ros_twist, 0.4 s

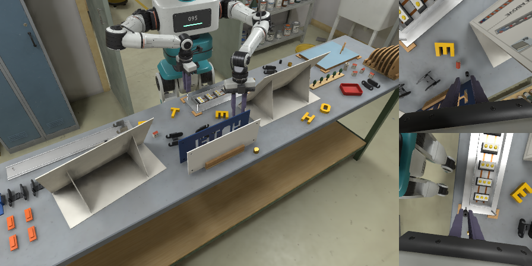R 332 -103 82, 0 0 -100, 98 17 0, 15. L 617 51 92, 19 -4 -98, 25 97 1, 32. Base. Camera 1451 -450 940, -66 24 -71, 35 94 -1

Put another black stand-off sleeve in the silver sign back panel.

right_twist: {linear: {x: 0.001, y: 0.001, z: 0.000}, angular: {x: 0.00, y: 0.00, z: 0.00}}
right_gripper: {position: 0.000}
left_twist: {linear: {x: 0.012, y: 0.003, z: -0.018}, angular: {x: -0.02, y: 0.01, z: 0.16}}
left_gripper: {position: 0.032}
cmd_vel: {linear: {x: 0.000, y: 0.000}, angular: {z: 0.000}}
